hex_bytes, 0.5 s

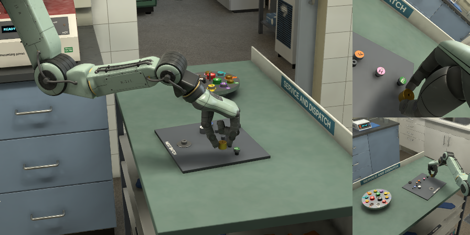R 107 700 1456, 5 100 0, 100 -5 8, 7, tips 19 36 148, 21 73 150, 8 53 83, -13 48 73. Base. Camera 1640, -1 39 92, 100 3 0

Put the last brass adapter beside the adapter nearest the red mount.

D7480F5FC802816664FFF8008008008008008007FF8037C08008117C8800800800
